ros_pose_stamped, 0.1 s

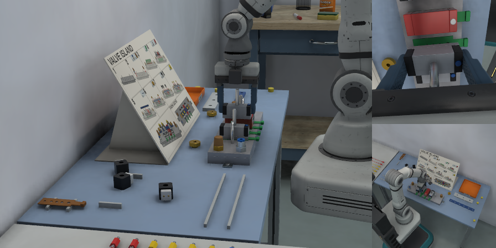R 357 32 98, 0 -1 -100, -98 -22 0, 73. Camera -178 1516 566, 40 -86 -31, -91 -41 -2
pose: {position: {x: 0.3574, y: 0.0318, z: 0.0977}, orientation: {x: 0.780, y: -0.625, z: 0.003, w: 0.005}}
gripper: {position: 0.0733}

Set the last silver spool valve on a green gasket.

pose: {position: {x: 0.3579, y: 0.0337, z: 0.0815}, orientation: {x: 0.780, y: -0.625, z: 0.002, w: 0.002}}
gripper: {position: 0.0639}
